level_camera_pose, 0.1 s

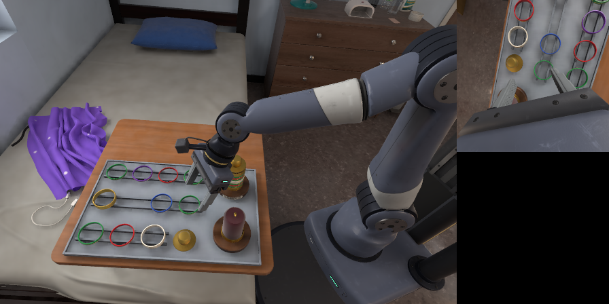R -43 533 345, -36 92 -18, -46 -1 89, 74. Base. Camera 644, 5 74 68, 100 -7 0
R489633336464592482454499589074 B500500500

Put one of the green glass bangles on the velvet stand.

R484642340464592483454498589074
